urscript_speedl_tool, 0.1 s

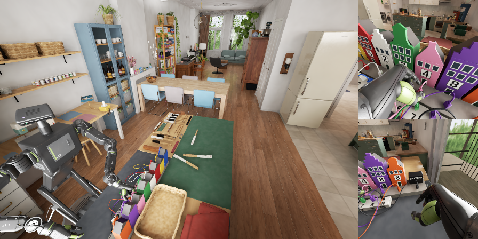R -572 963 408, 43 79 44, 72 -1 -69, 11, tips 15 29 124, 16 65 125, 6 43 74, -10 40 66, -22 39 59. L -353 1003 608, 24 77 -59, -93 1 -37, 9, tips 16 -30 124, 15 -65 125, 7 -44 74, -10 -40 65, -22 -40 58. Base. Camera 1077, -1 51 86, 100 2 0

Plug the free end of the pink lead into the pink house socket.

speedl(in_tool([0.000, 0.000, 0.000, 0.00, 0.00, 0.00]), a=5) # right
rq_move(226) # right
set_thumb([0.000, 0.000, 0.000]) # right
set_index([0.000, 0.000, 0.000]) # right
set_middle([0.000, 0.000, 0.000]) # right
set_ring([0.000, 0.000, 0.000]) # right
set_little([0.000, 0.000, 0.000]) # right
speedl(in_tool([0.000, 0.000, 0.000, 0.00, 0.00, 0.00]), a=5) # left
rq_move(224) # left
set_thumb([-0.005, -0.011, 0.008]) # left
set_index([0.000, 0.000, 0.000]) # left
set_middle([0.000, 0.000, 0.000]) # left
set_ring([0.001, -0.002, 0.011]) # left
set_little([0.003, 0.005, 0.009]) # left
set_base([0.000, 0.000, 0.00])
